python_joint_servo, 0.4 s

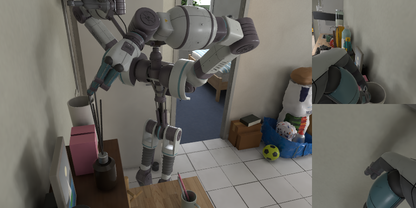R joints 6 129 65 133 -114 72 -1, 411 -111 916, 79 60 11, 60 -80 2, 119, tips 21 -14 152, 30 130 154, 6 130 155. L joints -21 139 47 90 91 -53 99, 785 259 729, 51 -42 -76, -74 -66 -13, 0, tips 22 -46 152, 25 -68 154, 8 -55 80. Torso joints 568. Camera 1200 708 997, -76 -45 -47, -52 86 0
right.servo_j([0.109, 2.254, 1.142, 2.315, -1.990, 1.253, -0.014])
right.gripper.move(0.119)
right.move_thumb(0.021, -0.014, 0.152)
right.move_index(0.030, 0.130, 0.154)
right.move_middle(0.006, 0.130, 0.155)
left.servo_j([-0.362, 2.423, 0.827, 1.565, 1.586, -0.923, 1.728])
left.gripper.move(0.000)
left.move_thumb(0.022, -0.046, 0.152)
left.move_index(0.025, -0.068, 0.154)
left.move_middle(0.008, -0.055, 0.080)
torso.move(0.568)

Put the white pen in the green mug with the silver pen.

left.servo_j([-0.352, 2.457, 0.869, 1.455, 1.674, -0.963, 1.641])
left.move_thumb(0.023, -0.054, 0.150)
left.move_index(0.026, -0.059, 0.151)
